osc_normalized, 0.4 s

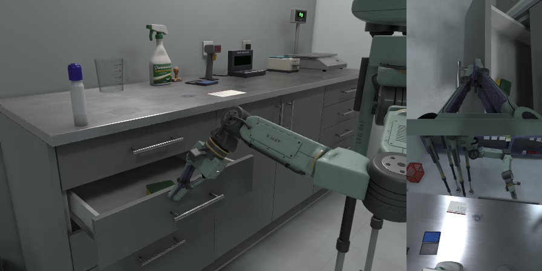R 716 -313 676, 53 -35 -77, 10 -88 47, 0. Camera 1125 317 1076, -59 -75 -30, -79 62 0

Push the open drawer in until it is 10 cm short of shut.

[0.022, -0.256, -0.002, -0.041, 0.025, -0.017, 1.00]
